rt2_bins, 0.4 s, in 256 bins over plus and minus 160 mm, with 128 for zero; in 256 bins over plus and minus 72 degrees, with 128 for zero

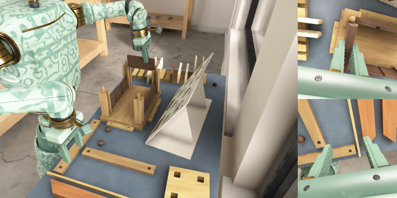R 421 -362 155, 0 -1 -100, -1 -100 1, 56. L 475 203 208, 21 0 -98, -1 -100 0, 11. Base. Camera 774 -705 682, -24 76 -60, 95 30 0

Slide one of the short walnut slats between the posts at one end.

0 128 128 128 128 128 128 126 128 128 89 128 128 128 254 128 128 128
